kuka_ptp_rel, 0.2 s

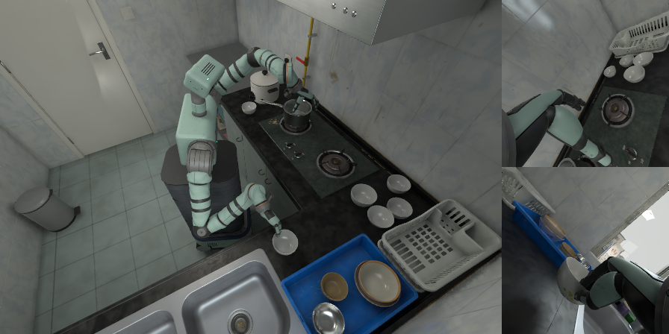R joints -4 35 5 137 18 -124 105, 361 -469 97, 20 -41 -89, 40 -79 46, 0, tips 12 32 104, 17 41 105, 3 44 105. L joints 128 38 -79 82 119 -104 105, 530 -25 402, 0 0 -100, -100 0 0, 81, tips 13 10 103, 18 -89 104, 3 -90 105. Torso joints 225. Base. Camera 270 -892 1061, 0 64 -77, 100 -5 -5

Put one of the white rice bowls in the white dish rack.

R: PTP_REL {A1 6.40, A2 -0.34, A3 7.50, A4 0.76, A5 8.98, A6 -6.47, A7 -5.34}
L: PTP_REL {A1 -0.16, A2 -0.03, A3 -0.04, A4 0.07, A5 -0.14, A6 0.12, A7 0.02}
SET_torso({t1 1.0})
